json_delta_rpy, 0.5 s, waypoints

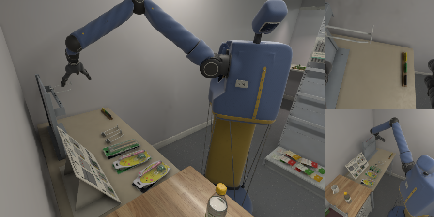R 225 -1145 1209, -44 -42 -79, -82 56 15, 152, tips 0 -92 176, 15 91 178, -15 90 179. Base. Camera 1246 -245 1582, -87 -23 -43, -26 96 2

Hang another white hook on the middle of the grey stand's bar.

{"arm": {"position": {"x": -10.1, "y": 126.3, "z": -108.9}, "rotation": {"roll": 30.1, "pitch": -18.3, "yaw": -6.3}, "thumb": {"thumb_x": 0.0, "thumb_y": -0.2, "thumb_z": 0.3}, "index": {"index_x": 0.0, "index_y": -0.9, "index_z": 0.2}, "middle": {"middle_x": 0.0, "middle_y": -0.2, "middle_z": 0.2}}}
